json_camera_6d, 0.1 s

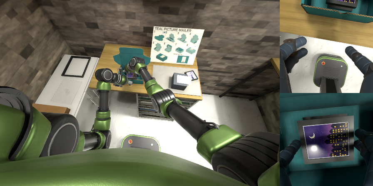R -73 -169 962, 5 20 98, 100 7 -7, 100, tips 0 -57 145, 12 59 147, -12 59 147. L -118 -66 797, 1 12 99, 100 3 -1, 71, tips 0 45 145, 12 -44 146, -12 -43 146. Base. Camera 815, 0 -46 -89
{"right": {"position": [-0.073, -0.169, 0.962], "rotation": [0.080, -0.977, 0.196, 0.995, 0.068, -0.067], "gripper": 0.100, "thumb": [0.000, -0.057, 0.145], "index": [0.012, 0.059, 0.147], "middle": [-0.012, 0.059, 0.147]}, "left": {"position": [-0.118, -0.066, 0.797], "rotation": [0.030, -0.992, 0.124, 1.000, 0.028, -0.013], "gripper": 0.071, "thumb": [0.000, 0.045, 0.145], "index": [0.012, -0.044, 0.146], "middle": [-0.012, -0.043, 0.146]}, "base": [0.000, 0.000, 0.000]}

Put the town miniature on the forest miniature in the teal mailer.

{"right": {"position": [-0.073, -0.169, 0.962], "rotation": [0.080, -0.977, 0.196, 0.995, 0.068, -0.066], "gripper": 0.112, "thumb": [0.000, -0.065, 0.145], "index": [0.012, 0.064, 0.147], "middle": [-0.012, 0.064, 0.147]}, "left": {"position": [-0.118, -0.066, 0.797], "rotation": [0.030, -0.992, 0.124, 1.000, 0.029, -0.011], "gripper": 0.071, "thumb": [0.000, 0.045, 0.145], "index": [0.012, -0.044, 0.146], "middle": [-0.012, -0.044, 0.146]}, "base": [0.000, 0.000, 0.000]}
